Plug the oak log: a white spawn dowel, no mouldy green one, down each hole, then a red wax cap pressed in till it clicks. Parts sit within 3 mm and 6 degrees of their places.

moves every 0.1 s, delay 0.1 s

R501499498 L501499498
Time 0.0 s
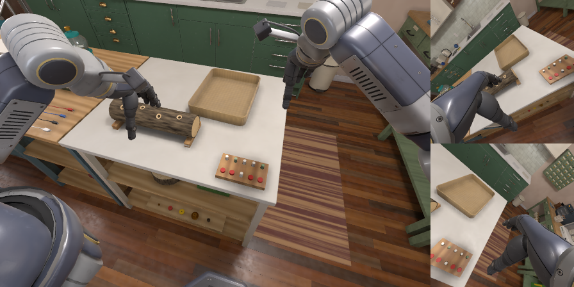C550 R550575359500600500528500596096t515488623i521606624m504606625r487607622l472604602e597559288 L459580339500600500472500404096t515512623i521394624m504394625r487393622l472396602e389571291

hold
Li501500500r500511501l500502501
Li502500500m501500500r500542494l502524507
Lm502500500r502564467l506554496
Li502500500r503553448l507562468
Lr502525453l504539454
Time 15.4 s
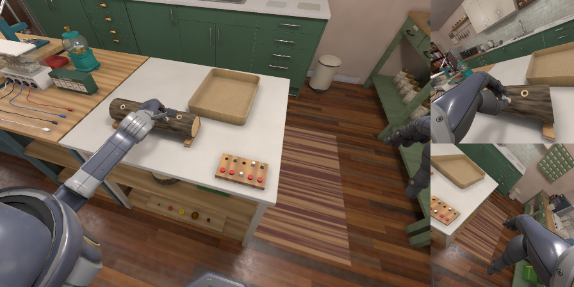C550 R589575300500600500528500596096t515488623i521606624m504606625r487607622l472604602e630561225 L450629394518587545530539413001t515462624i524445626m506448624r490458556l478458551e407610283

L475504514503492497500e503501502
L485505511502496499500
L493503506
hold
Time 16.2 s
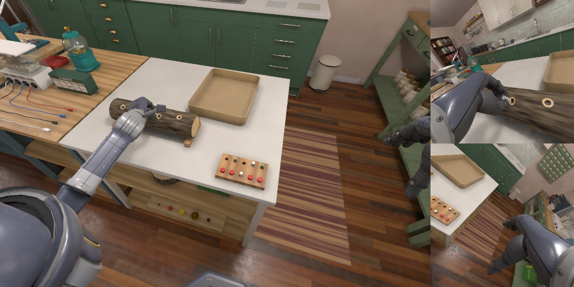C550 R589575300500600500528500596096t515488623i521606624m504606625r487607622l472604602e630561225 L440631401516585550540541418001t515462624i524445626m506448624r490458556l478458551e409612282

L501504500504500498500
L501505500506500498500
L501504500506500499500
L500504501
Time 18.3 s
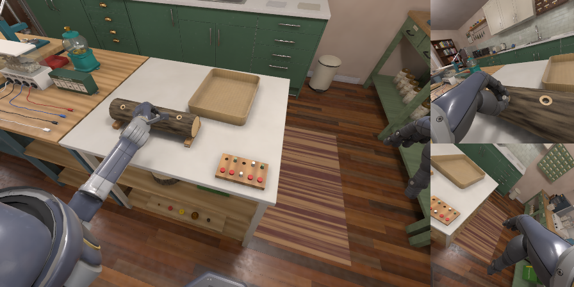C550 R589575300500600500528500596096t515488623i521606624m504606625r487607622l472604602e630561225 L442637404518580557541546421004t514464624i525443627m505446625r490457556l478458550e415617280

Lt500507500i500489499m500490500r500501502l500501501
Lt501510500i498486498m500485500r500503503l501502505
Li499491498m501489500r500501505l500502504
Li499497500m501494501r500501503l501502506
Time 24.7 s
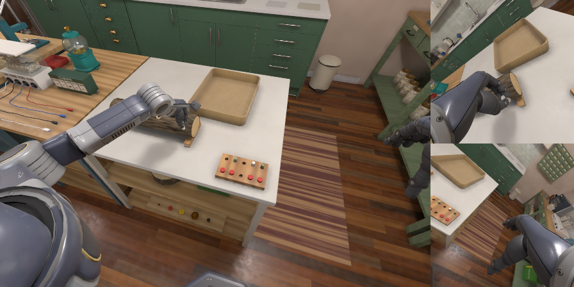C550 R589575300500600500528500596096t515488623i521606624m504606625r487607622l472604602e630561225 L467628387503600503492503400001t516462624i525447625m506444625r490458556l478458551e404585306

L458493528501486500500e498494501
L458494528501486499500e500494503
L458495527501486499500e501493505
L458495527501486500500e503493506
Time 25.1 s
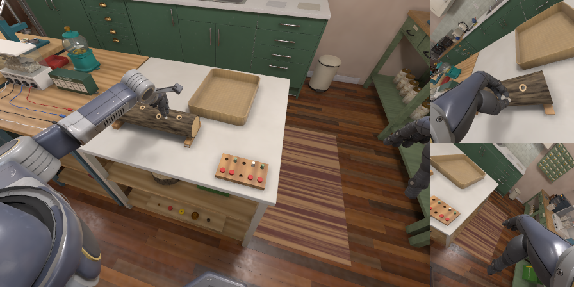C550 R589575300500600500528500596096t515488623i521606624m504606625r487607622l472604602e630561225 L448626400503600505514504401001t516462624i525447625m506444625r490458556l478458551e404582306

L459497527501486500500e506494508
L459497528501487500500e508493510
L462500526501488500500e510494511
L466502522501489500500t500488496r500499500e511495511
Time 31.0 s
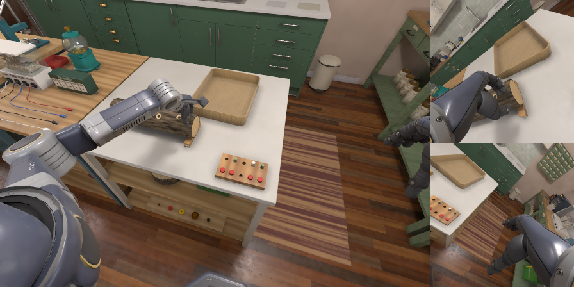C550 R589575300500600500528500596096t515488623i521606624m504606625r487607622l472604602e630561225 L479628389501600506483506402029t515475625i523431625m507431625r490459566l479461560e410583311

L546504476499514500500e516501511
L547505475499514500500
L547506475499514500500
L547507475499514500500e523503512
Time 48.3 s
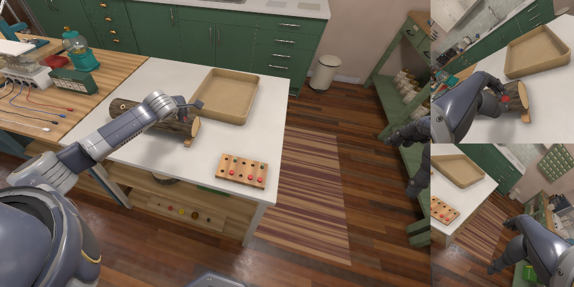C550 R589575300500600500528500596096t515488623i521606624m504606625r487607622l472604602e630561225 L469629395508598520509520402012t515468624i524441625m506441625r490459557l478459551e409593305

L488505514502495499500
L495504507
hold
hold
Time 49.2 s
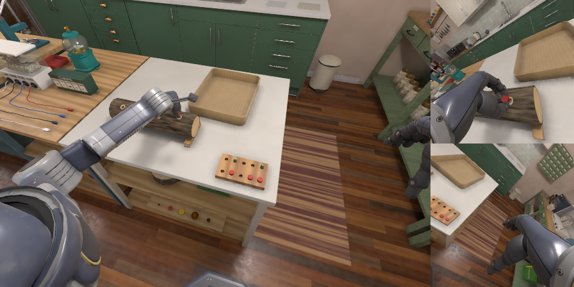C550 R589575300500600500528500596096t515488623i521606624m504606625r487607622l472604602e630561225 L464630401507597524516522404012t515468624i524441625m506441625r490458556l478458550e410594305

L500504500501500501500
L500505500501500501500
L500505500
L500506500
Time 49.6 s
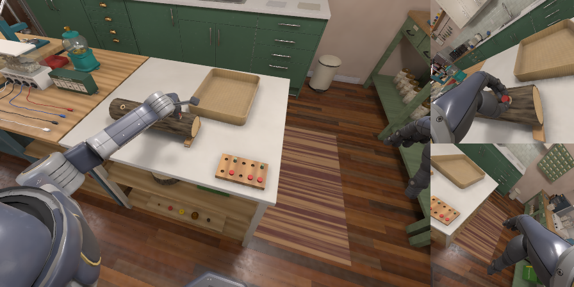C550 R589575300500600500528500596096t515488623i521606624m504606625r487607622l472604602e630561225 L464633402505597525516524404012t515468624i524441625m506441625r490458556l478458550e411595305

L500506500
L500505500
L501504500t500490497m500506497r500499500
L500500499
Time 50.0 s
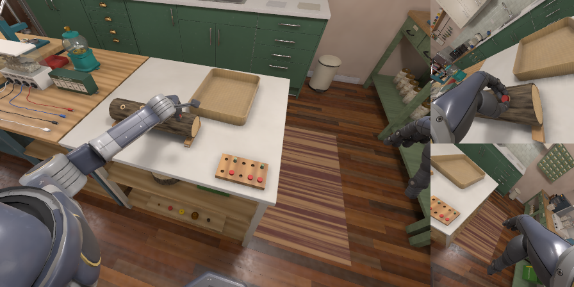C550 R589575300500600500528500596096t515488623i521606624m504606625r487607622l472604602e630561225 L464635402505597526516525404012t515468624i524441625m506441625r490458556l478458550e412596305

L500497498i499506498
Lt501490497
hold
hold
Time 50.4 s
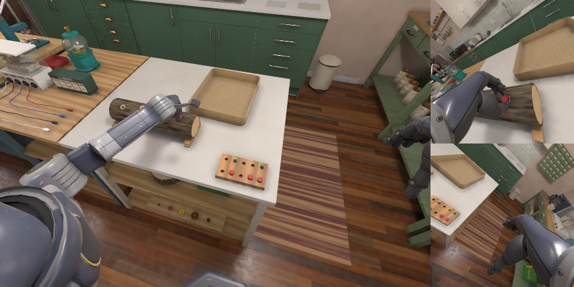C550 R589575300500600500528500596096t515488623i521606624m504606625r487607622l472604602e630561225 L465635402505597525516524404012t515468624i524441625m506441625r490457556l478458550e412596305

hold
hold
L500498498
hold
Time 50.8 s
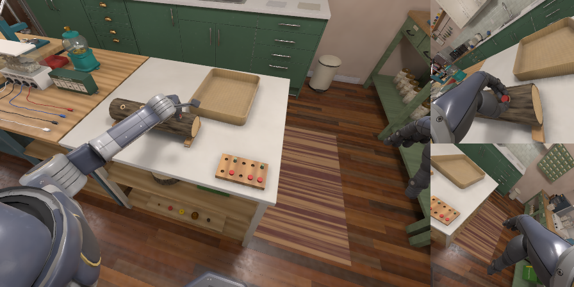C550 R589575300500600500528500596096t515488623i521606624m504606625r487607622l472604602e630561225 L465635402505597525516524404012t515468624i524441625m506441625r490457556l478458550e412596305

hold
hold
Lt500495499i499503499m500503499
Lt499500500i500501500m500501500
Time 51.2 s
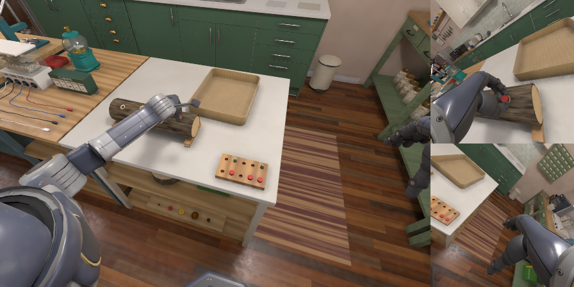C550 R589575300500600500528500596096t515488623i521606624m504606625r487607622l472604602e630561225 L465634402505597526516525404012t515468624i524441625m506441625r490457556l478458550e412596305

Lt500502500i500498500m500498500
Lt500502500i500497500m500497500
Lt500503500i500496500m500496500
L500499499t500507500i500491500m500491500r500501502l500501501
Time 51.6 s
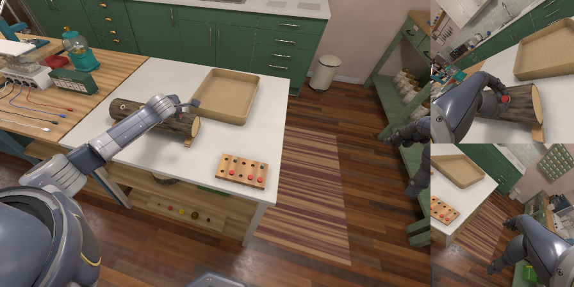C550 R589575300500600500528500596096t515488623i521606624m504606625r487607622l472604602e630561225 L465634402505597526516524404016t515470624i524439625m506439625r490457556l478458550e412596305

Lt500508500i500490500m500490500r500503503l501502505
Lm500493500r500502506l500501504
Lr500501504l501502504
Li499499500l501501504
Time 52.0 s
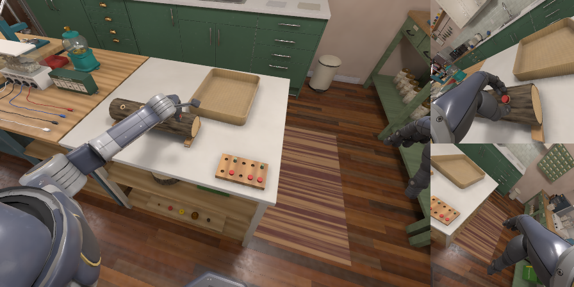C550 R589575300500600500528500596096t515488623i521606624m504606625r487607622l472604602e630561225 L465634402505597525516524404034t515478624i524428625m506428625r490460560l478460554e412596305

Lr500500502l501501504
L499498498r500500502l500500504
L499494498r500500502l500500502
L499490497r500500502e497493502
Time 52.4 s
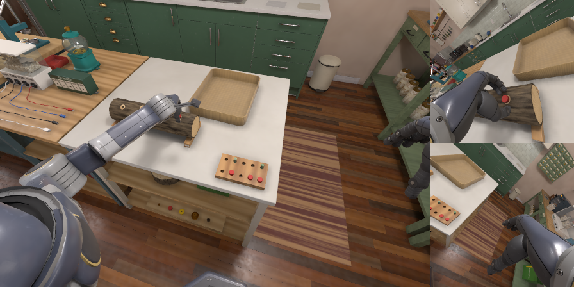C550 R589575300500600500528500596096t515488623i521606624m504606625r487607622l472604602e630561225 L465634401505597525516524404035t514478624i523428625m506428625r490460563l479461559e412596305

L504488491500502500500r500500502
L512489483498507501500r500500502
L521494475497511502500
L530499468496514503500e497497500
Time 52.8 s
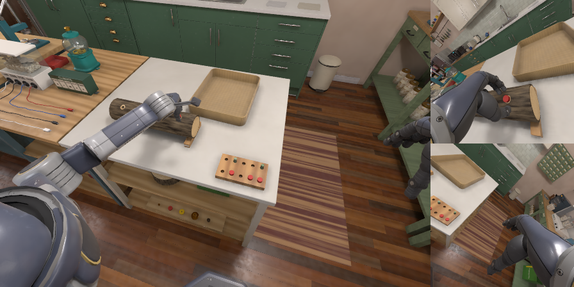C550 R589575300500600500528500596096t515488623i521606624m504606625r487607622l472604602e630561225 L467630398506597524511523403035t514478624i523428625m506428625r490460565l478461559e410594305

L536505464496516503500e499498501
L537508463495517503500e502499502
L538510463495517503500e504500504
L538511464495517503500e507501506
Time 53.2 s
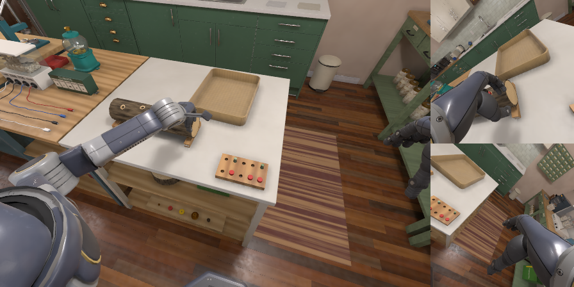C550 R589575300500600500528500596096t515488623i521606624m504606625r487607622l472604602e630561225 L484632381506599516484516403035t514478624i523428625m506428625r490460566l479461559e410594305

L538513464495517503500e509502507
L537514464495517503500e511501508
L537516465496517503500e513501510
L537517466496517502500e515501511
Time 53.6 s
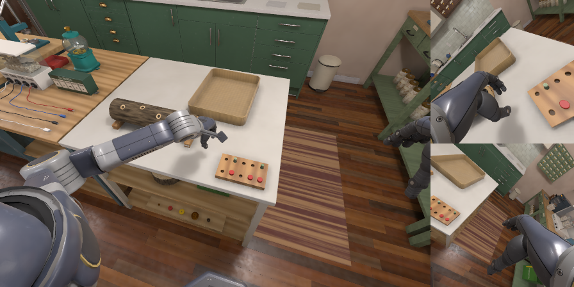C550 R589575300500600500528500596096t515488623i521606624m504606625r487607622l472604602e630561225 L498637367504600508462509408035t514478624i523428625m506428625r490460566l479461559e413594307

L535518468495516502500
L531519471495515503500
L524518477497511502500
L516516484499506500500
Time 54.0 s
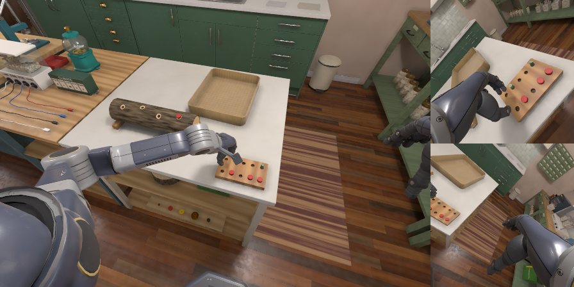C550 R589575300500600500528500596096t515488623i521606624m504606625r487607622l472604602e630561225 L515647351500600500439500421035t514478624i523428625m506428625r490460566l479461559e422596312

L508512491
L502505496500500500500
hold
hold
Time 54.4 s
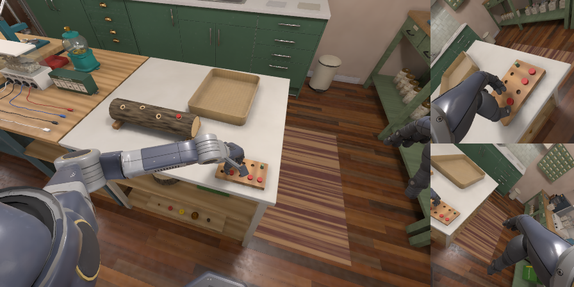C550 R589575300500600500528500596096t515488623i521606624m504606625r487607622l472604602e630561225 L518651348500600500436500423035t514478624i523428625m506428625r490460566l479461559e423598312

hold
hold
hold
L499500500
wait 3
L498508499t501495500i500505500m500505500
L498516498e500504497
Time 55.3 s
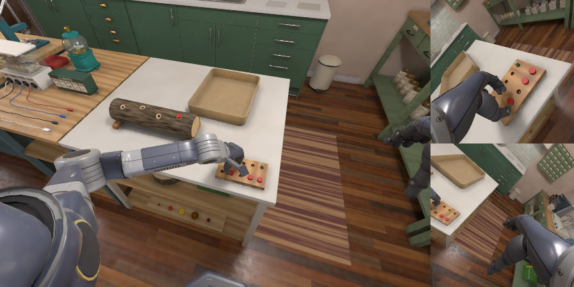C550 R589575300500600500528500596096t515488623i521606624m504606625r487607622l472604602e630561225 L518651348500600500436500423035t514478624i523428625m506428625r490460566l479461559e423598312

L498516499t500495500i500505500m500505500
L499511500t500496500i500505500m500505500
Lt500496500i500505500m500505500
L499501499t500496500i500505500m500505500
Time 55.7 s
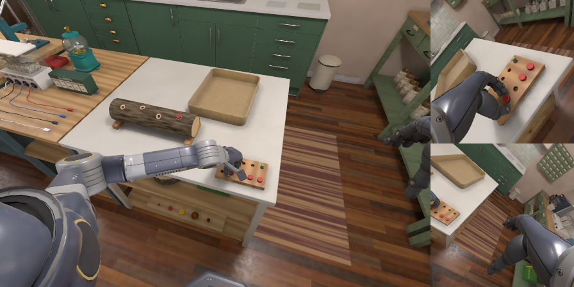C550 R589575300500600500528500596096t515488623i521606624m504606625r487607622l472604602e630561225 L517657348500600500436500423024t515473624i523434625m506434625r490460566l479461559e423600310

Lt500496500i500505500m500505500
Lt500496500i500505500m500505500
Lt500498500i500505500m500505500
Li500502499m500501499
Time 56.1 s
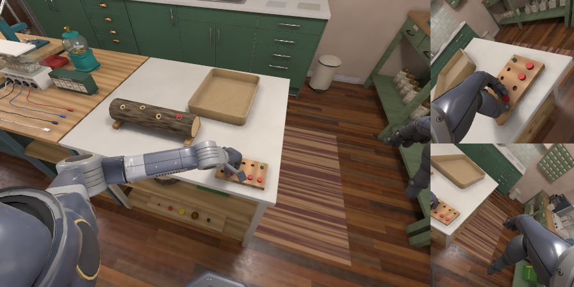C550 R589575300500600500528500596096t515488623i521606624m504606625r487607622l472604602e630561225 L517658348500600500436500423014t515469625i524439626m506440626r490460566l479461559e423600310

Lt500494498i499503498m500502498r500500499l500500499
L499499499t501489497i499504498m500504498r500500497l501500497
L499493499t501487496i499505498m500505498
L499486500r500500497
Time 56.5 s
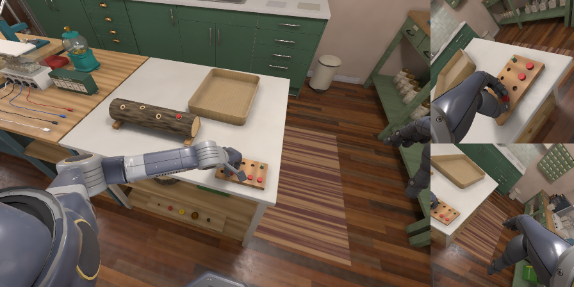C550 R589575300500600500528500596096t515488623i521606624m504606625r487607622l472604602e630561225 L517657348500600500436500423013t515468624i524440625m506441625r490460564l479461558e423600310

L494481503500499499500i499506499r500500497l501499497
L487478506501498499500
L476477513503493497500i499507498r500500497e481493493
L467479518504488495500r500499497l500500498e476498484
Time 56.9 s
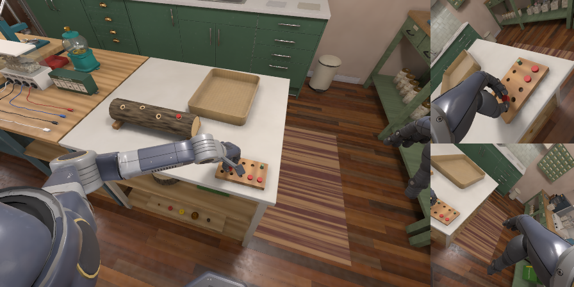C550 R589575300500600500528500596096t515488623i521606624m504606625r487607622l472604602e630561225 L515650350501600501438501422012t515467624i524440626m506441625r490460561l479460555e420598311

L463482520505485494500e476503479
L462484521506485494500e478505477
L462486522506485494500r500499498l500499498e481506476
L461487523506485494500e484506476
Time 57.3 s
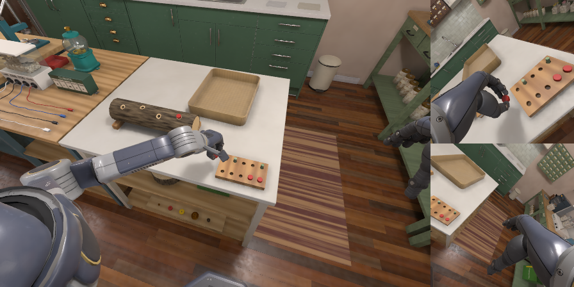C550 R589575300500600500528500596096t515488623i521606624m504606625r487607622l472604602e630561225 L498641361509599511458513410012t515468624i524440625m506441625r490459558l479460553e408599299

L462488523506485494500e487507477
L462490522506485494500r499499499l500499499e490508479
L462491522506485494500
L461491523505485494500
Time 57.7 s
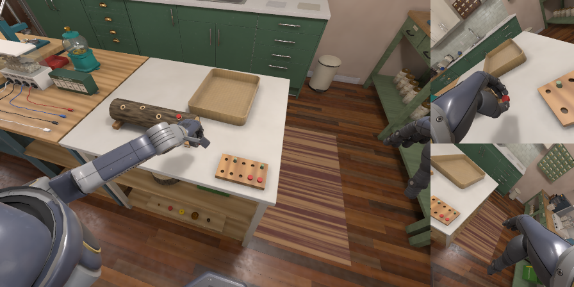C550 R589575300500600500528500596096t515488623i521606624m504606625r487607622l472604602e630561225 L482636371515596522481525405012t515468624i524440625m506441625r490458556l478459551e403602289

L461491523505485493500
L461492523506485494500e500508486
L462493523506485494500e502508490
L462494524506485494500e504509493
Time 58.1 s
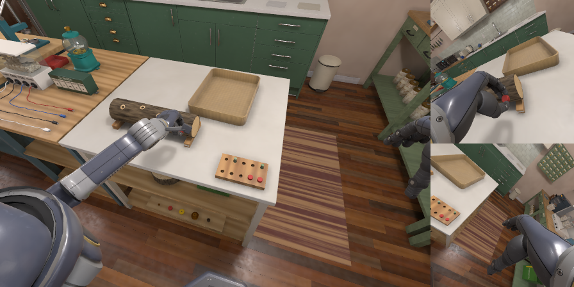C550 R589575300500600500528500596096t515488623i521606624m504606625r487607622l472604602e630561225 L467633381518593532503532405012t515468624i524440625m506441625r490458556l478458551e403605284

L463496524506485494500e506510495
L464497524506486494500e508509498
L467498523506487494500e510508501
L471500521505488495500e510507504
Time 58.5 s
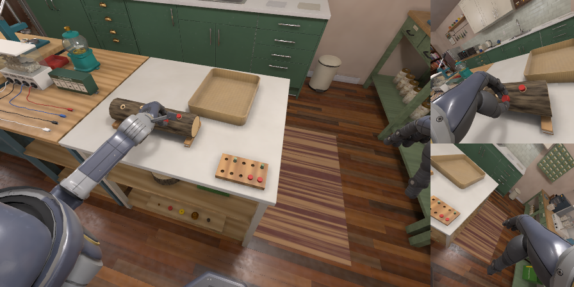C550 R589575300500600500528500596096t515488623i521606624m504606625r487607622l472604602e630561225 L449631394518588545529539413012t515468624i524440625m506441625r490458556l478458551e406610282

L479503517503492497500e507504506
L487505513502496499500e505501506
L494503507
L499501501
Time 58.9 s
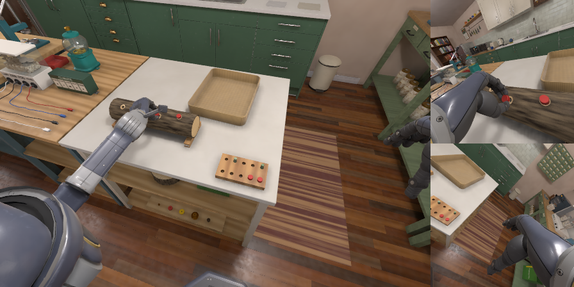C550 R589575300500600500528500596096t515488623i521606624m504606625r487607622l472604602e630561225 L441633402517585550540541418012t515468624i524440625m506441625r490458556l478458551e408610284

hold
hold
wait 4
L501501499
L502503500501499501500
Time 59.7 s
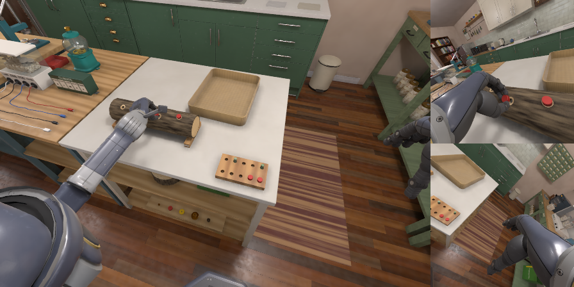C550 R589575300500600500528500596096t515488623i521606624m504606625r487607622l472604602e630561225 L441633402516585550540541418012t515468624i524440625m506441625r490458556l478458551e408611284

L502504501502499501500
L501505501502499501500
L500505502501499501500
L500504502
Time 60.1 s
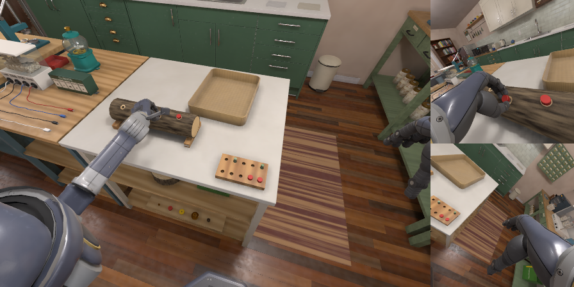C550 R589575300500600500528500596096t515488623i521606624m504606625r487607622l472604602e630561225 L442635403515584552540543419012t515468624i524440625m506441625r490458556l478458551e411613284

L501504502
L501505502
L501505502t502490497r500499499
L501504502
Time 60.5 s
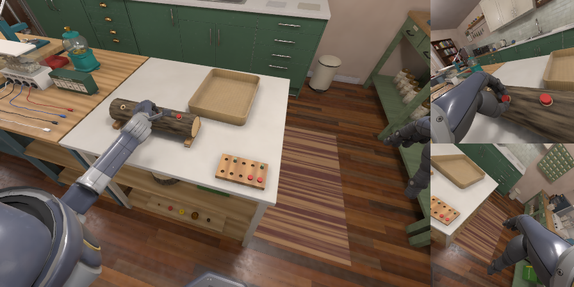C550 R589575300500600500528500596096t515488623i521606624m504606625r487607622l472604602e630561225 L442637404514584553540544420012t515467624i524440625m506441625r490458556l478458551e412613284

L501500499
L500497497
hold
hold
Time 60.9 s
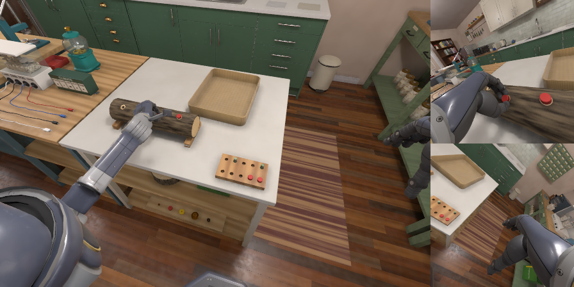C550 R589575300500600500528500596096t515488623i521606624m504606625r487607622l472604602e630561225 L442637404514584552540544419012t516468624i524440625m506441625r490457556l478458551e412613284

hold
Lt501492498i499505498m500504498
L500498498t500497499i500502499m500501499
Lt500501500i500499500m500499500
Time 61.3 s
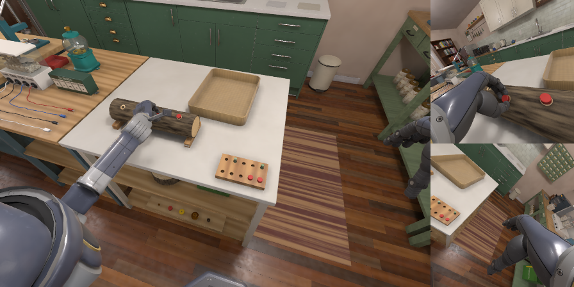C550 R589575300500600500528500596096t515488623i521606624m504606625r487607622l472604602e630561225 L442637404514584552540544419012t516468624i524440625m507441625r490457556l478458551e412613284

Lt500502500i500498500m500498500
Lt500503500i500497500m500497500
Lt500504500i500496500m500496500
Lt500509500i500490500m500489500r500502504l500501504
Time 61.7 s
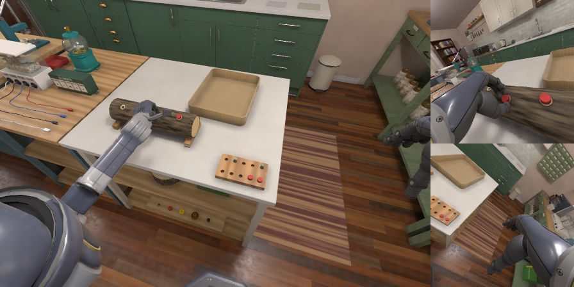C550 R589575300500600500528500596096t515488623i521606624m504606625r487607622l472604602e630561225 L442637404514584552540544419018t515471624i524437625m507438625r490457556l478458551e412613284

Lt500507500m500490500l500501503
Lm500493500r500502507l501502506
Ll500501503
Li499500500r500500504
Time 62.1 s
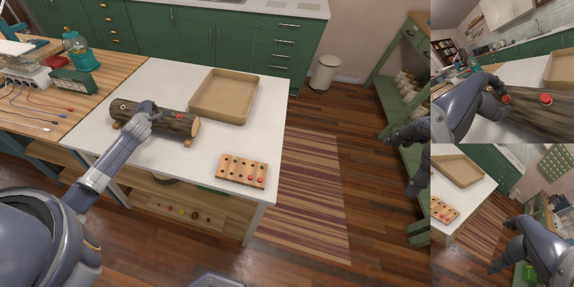C550 R589575300500600500528500596096t515488623i521606624m504606625r487607622l472604602e630561225 L442637404514584552540544419035t515478624i524428625m507428625r490459561l478460555e412613284

L500498498r500500502l500500502
L500497497r500500502
L499494495r500500502
L499491492500501500500r500500502l501500502
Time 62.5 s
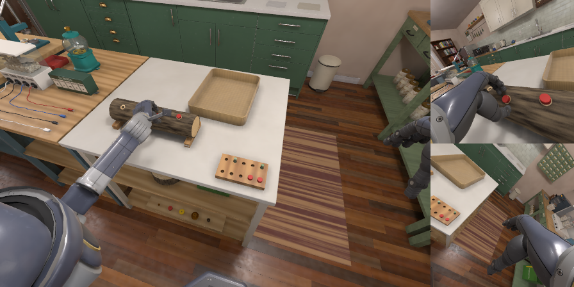C550 R589575300500600500528500596096t515488623i521606624m504606625r487607622l472604602e630561225 L442636404514584552540544419035t515478624i523428625m507428625r490459564l478460558e412613284

L507489487499504501500e490494496
L518491481497508504500
L530494476496513505500
L539498472495516506500e490491499
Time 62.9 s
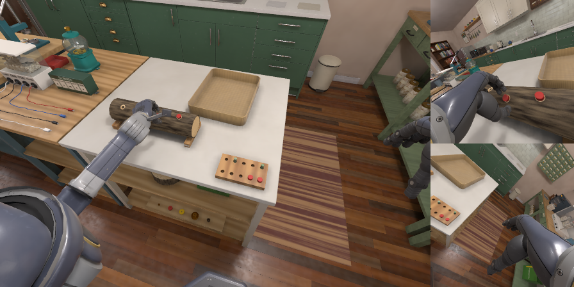C550 R589575300500600500528500596096t515488623i521606624m504606625r487607622l472604602e630561225 L445632398515585550534543416035t515478624i523428625m507428625r490459566l479461559e408612282

L543501471494516507500e490489504
L544503472494516506500e493489509
L545504472494517506500e495489512
L544504473494517506500e498489515
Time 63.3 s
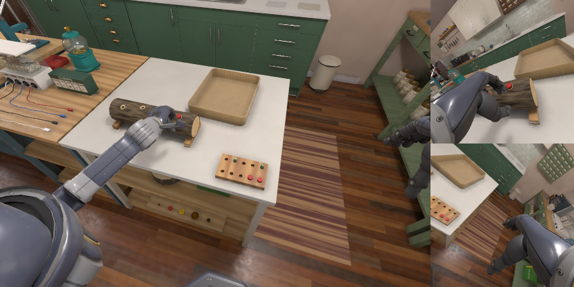C550 R589575300500600500528500596096t515488623i521606624m504606625r487607622l472604602e630561225 L464633386517590539509538408035t515478624i523428625m507428625r490459566l479461559e405608283

L545505473494517506500e501489519
L545506473494517506500e504489522
L545506473495517507500e507489525
L545507474495516506500e511488528
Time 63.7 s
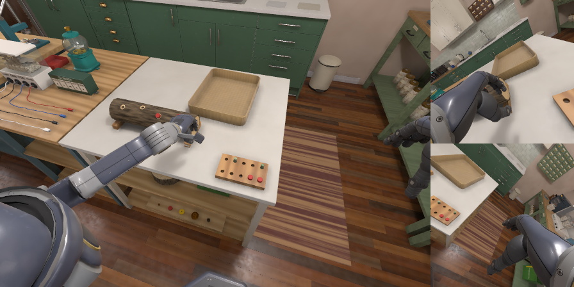C550 R589575300500600500528500596096t515488623i521606624m504606625r487607622l472604602e630561225 L486636372516596525478528407035t515478624i523428625m507428625r490459566l479461559e406602293

L545507474494516506500
L545508474494517506500
L545509474494517506500
L545510474495516506500e527490530
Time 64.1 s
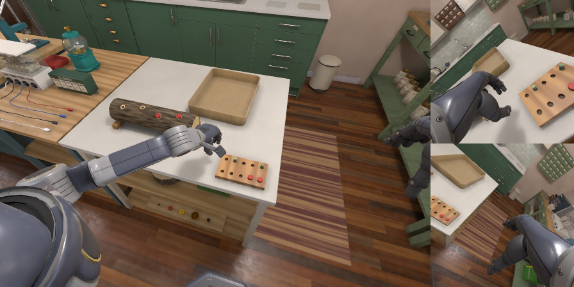C550 R589575300500600500528500596096t515488623i521606624m504606625r487607622l472604602e630561225 L506640360511599513453517414035t515478624i523428625m507428625r490459566l479461559e414598305

L545510474495516506500
L544511475495516506500
L541512477495515505500
L535513479496512504500
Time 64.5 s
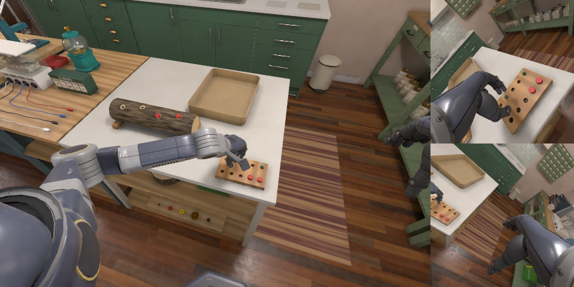C550 R589575300500600500528500596096t515488623i521606624m504606625r487607622l472604602e630561225 L525645349503600503432505427035t515478624i523428625m507428625r490459566l479461559e429595316

L525513485498507502500e525499510
L515512490499502501500
L507507495
hold
